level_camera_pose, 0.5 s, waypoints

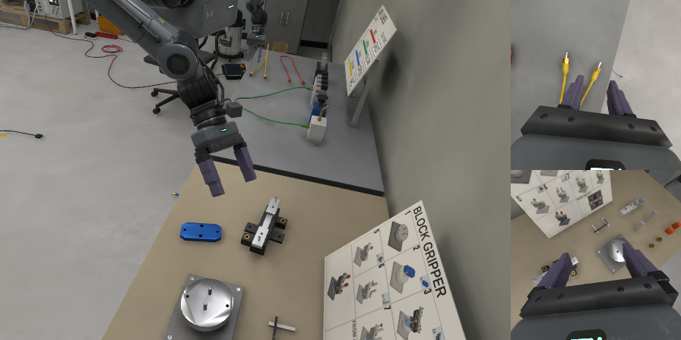R 16 467 544, 45 70 -55, -63 -18 -75, 94. L 76 657 1769, -4 86 -51, -100 0 8, 44. Base. Camera 1556, 8 62 78, 99 -13 0
R504617386545570445437482425094 L519664692496586449400500508044 B500500500

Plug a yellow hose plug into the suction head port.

R504619386 L519667692
